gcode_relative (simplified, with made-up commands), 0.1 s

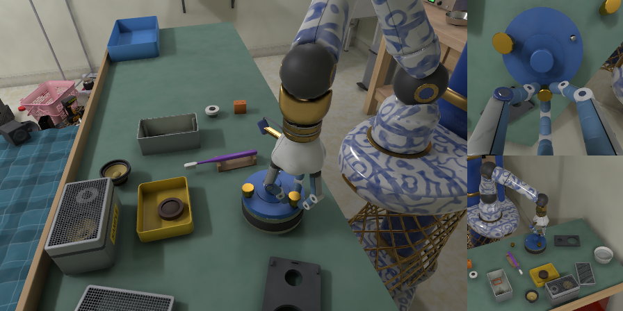R 457 135 971, 0 2 -100, -97 22 1, 19, tips 0 -17 145, 14 8 146, -16 10 146. Base. Camera 684 469 1413, -24 -72 -65, -94 35 -4

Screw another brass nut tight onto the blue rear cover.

G91 G1 X0.0 Y0.0 Z0.0 A-0.5 B0.2 C-12.3 S3.7
